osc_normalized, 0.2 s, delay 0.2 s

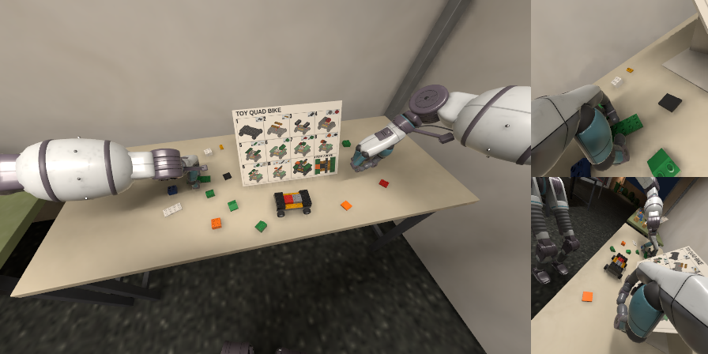R 682 -290 127, 1 0 -100, -27 96 0, 0, tips 23 49 132, 29 67 135, 9 55 80. L 655 348 9, 1 0 -100, -95 -31 -1, 13, tips 24 -34 134, 26 -80 135, 9 -54 88. Base. Head 6 51. Camera 219 8 605, 63 7 -77, 11 -99 0

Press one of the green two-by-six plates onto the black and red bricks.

[0.000, 0.000, 0.000, 0.000, 0.000, 0.000, 1.00, 0.008, 0.009, -0.005, 0.006, -0.007, -0.003, 0.000, -0.001, -0.029, -0.006, 0.004, 0.135, 0.000, 0.000, 0.000, 1.00, 0.000, -0.006, -0.005, 0.001, 0.008, -0.004, 0.000, 0.000, 0.000, 0.000, 0.000, 0.000, 0.000, 0.000]
